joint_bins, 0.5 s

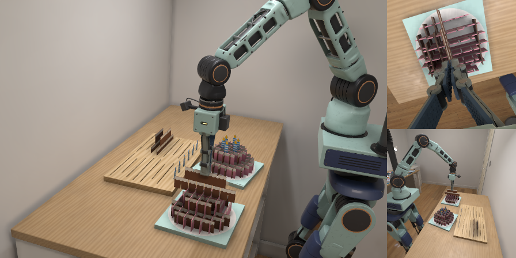R joints -41 34 1 96 -1 50 48, 414 351 168, 0 0 -100, -8 -100 0, 1. Torso joints 432. Base. Camera 212 1281 669, 24 -90 -37, -96 -28 6

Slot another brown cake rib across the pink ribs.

128 132 128 129 128 123 128 0 128 128 128 128
